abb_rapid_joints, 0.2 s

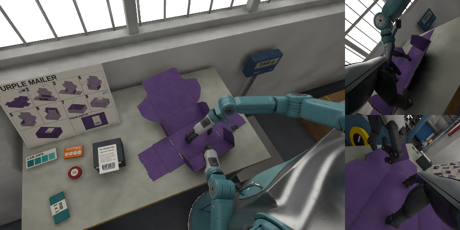R joints 46 24 -67 89 63 -52 -29, 428 -13 15, 2 2 -100, 20 98 2, 96, tips 17 -8 122, 21 106 124, 4 106 125. L joints -15 15 -37 128 -13 -50 9, 319 43 41, 29 -8 -95, -80 52 -29, 28, tips 14 -17 107, 16 -77 108, 6 -43 74. Torso joints 350. Base. Camera 194 362 881, 40 -34 -85, -58 -81 5
T_ROB_R: MoveAbsJ [45.9,24.3,-66.6,88.9,62.8,-52.5,-29.0], vmax, fine, tool0;
T_ROB_R: g_MoveTo 96.0;
T_ROB_R: Set_thumb [16.9,-8.2,122.1];
T_ROB_R: Set_index [21.1,105.9,123.7];
T_ROB_R: Set_middle [4.0,106.3,125.1];
T_ROB_L: MoveAbsJ [-14.9,15.2,-37.1,127.9,-13.2,-49.9,9.1], vmax, fine, tool0;
T_ROB_L: g_MoveTo 28.3;
T_ROB_L: Set_thumb [14.5,-16.9,106.8];
T_ROB_L: Set_index [16.0,-77.1,107.7];
T_ROB_L: Set_middle [6.5,-43.2,74.1];
Set_torso [349.9];
Set_base [0.0,0.0,0.0];

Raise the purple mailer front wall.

T_ROB_R: MoveAbsJ [45.6,23.9,-67.2,87.3,63.4,-52.7,-30.1], vmax, fine, tool0;
T_ROB_R: g_MoveTo 95.8;
T_ROB_R: Set_thumb [17.9,-7.8,122.4];
T_ROB_R: Set_index [21.1,106.8,123.7];
T_ROB_R: Set_middle [6.9,101.0,126.6];
T_ROB_L: MoveAbsJ [-9.9,10.2,-36.0,128.7,-14.5,-61.9,13.8], vmax, fine, tool0;
T_ROB_L: g_MoveTo 25.3;
T_ROB_L: Set_thumb [11.1,-19.3,105.3];
T_ROB_L: Set_index [16.1,-77.1,106.9];
T_ROB_L: Set_middle [6.5,-43.3,73.5];
Set_base [0.0,-0.1,0.0];
